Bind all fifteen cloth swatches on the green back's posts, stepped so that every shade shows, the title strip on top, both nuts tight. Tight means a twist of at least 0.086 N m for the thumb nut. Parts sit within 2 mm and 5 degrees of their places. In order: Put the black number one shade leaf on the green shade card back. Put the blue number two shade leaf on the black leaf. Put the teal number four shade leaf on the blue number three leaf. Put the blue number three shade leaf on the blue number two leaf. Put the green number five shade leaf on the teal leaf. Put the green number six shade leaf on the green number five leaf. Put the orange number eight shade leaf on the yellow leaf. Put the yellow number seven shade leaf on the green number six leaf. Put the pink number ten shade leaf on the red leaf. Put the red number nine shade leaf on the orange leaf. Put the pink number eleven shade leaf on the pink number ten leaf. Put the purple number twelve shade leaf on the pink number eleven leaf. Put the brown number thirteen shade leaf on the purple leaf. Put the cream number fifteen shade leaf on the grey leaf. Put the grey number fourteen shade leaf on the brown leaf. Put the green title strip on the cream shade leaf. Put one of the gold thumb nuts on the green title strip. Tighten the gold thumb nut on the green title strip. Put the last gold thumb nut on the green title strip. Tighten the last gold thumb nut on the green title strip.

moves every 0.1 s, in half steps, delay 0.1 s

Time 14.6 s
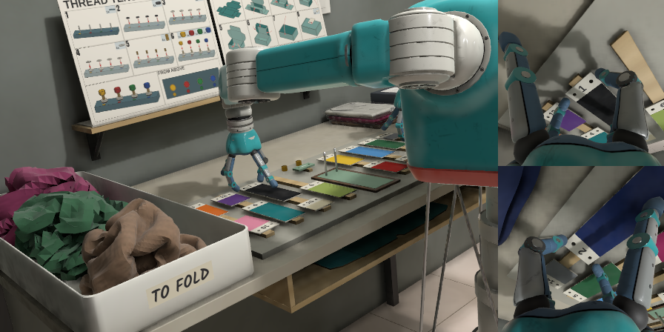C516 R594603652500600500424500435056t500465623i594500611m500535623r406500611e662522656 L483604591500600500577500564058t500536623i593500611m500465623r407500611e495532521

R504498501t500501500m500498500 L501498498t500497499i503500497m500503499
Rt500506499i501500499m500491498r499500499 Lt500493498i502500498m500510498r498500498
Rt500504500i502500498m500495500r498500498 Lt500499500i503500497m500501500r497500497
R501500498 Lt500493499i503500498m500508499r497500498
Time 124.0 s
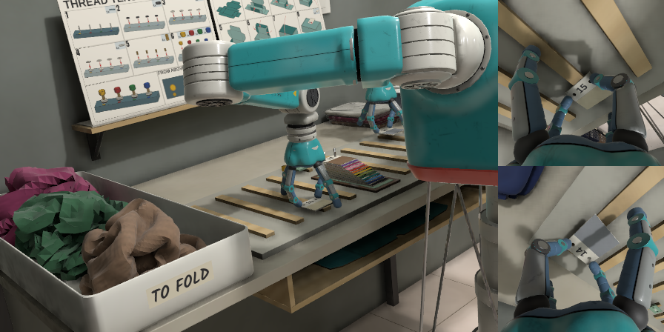C516 R576597665500600500423500436042t500473623i580500619m500527623r418500619e647526658 L515604551500600500577500563042t500526623i575500622m500471623r420500620e480526492

R445466416i497500502r503500501e455496501
R440476409500498500500i497500502r503500502e443502500
R440480409e433504496
R439478408r503500501
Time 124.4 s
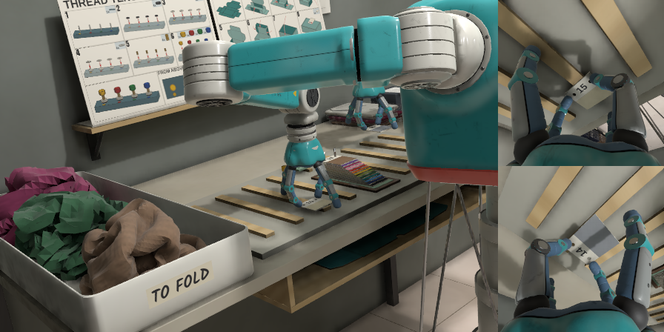C516 R564591646500600500424500435042t500473623i576500622m500528623r421500621e635526658 L515604551500600500577500563042t500526623i575500622m500471623r420500620e480526492

R440480406r501500500
R439480408
R440480409r502500501
R440480409
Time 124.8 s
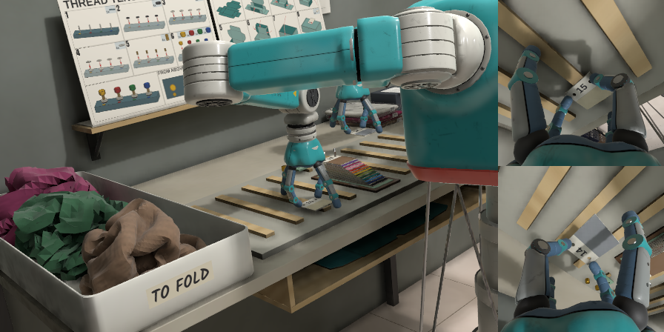C516 R550587626500600500424500435042t500473623i575500622m500528623r422500621e617528654 L515604551500600500577500563042t500526623i575500622m500471623r420500620e480526492

R440484409e413496464
R440488406
R442492410
R449496421
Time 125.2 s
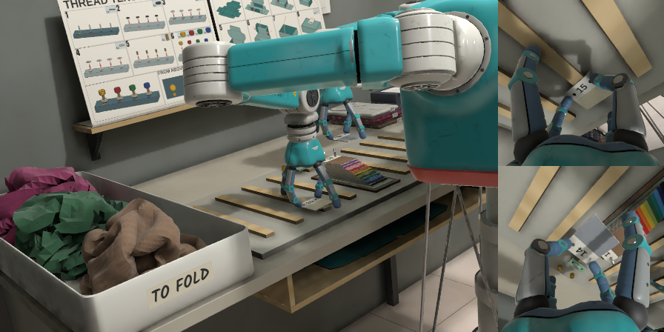C516 R537585606501600500424500435042t500473623i575500622m500528623r425500622e599528645 L515604551500600500577500563042t500526623i575500622m500471623r420500620e480526492

R465508448
R483520473
R495516491
hold
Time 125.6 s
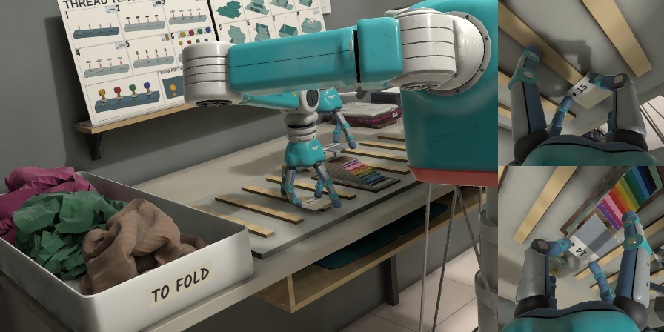C516 R532588598500600500424500435042t500473623i575500622m500528623r425500622e592530640 L515604551500600500577500563042t500526623i575500622m500471623r420500620e480526492

hold
R503498500
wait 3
R501498498
R498498499
R498500499
hold
